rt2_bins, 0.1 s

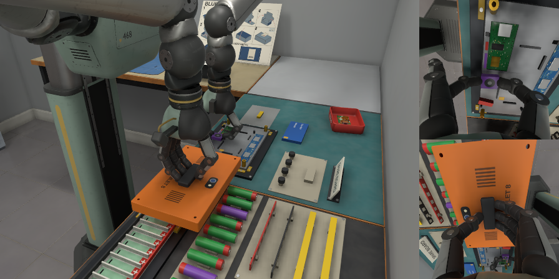R 415 -266 95, 1 1 -100, -100 0 -1, 18, tips 0 -19 145, 23 17 146, 0 17 146, -23 17 146. L 362 -2 21, -3 0 -100, 100 3 -3, 24, tips 0 22 128, 23 -89 140, 0 -19 130, -23 -94 136. Base. Camera 669 -722 467, -36 79 -50, 91 41 -1

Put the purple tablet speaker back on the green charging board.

0 128 128 128 128 128 128 248 128 128 128 128 128 128 128 128 128 128 128 128 128 128 130 128 128 128 237 128 128 128 128 128 128 128 128 128 128 128 128 128 128 128
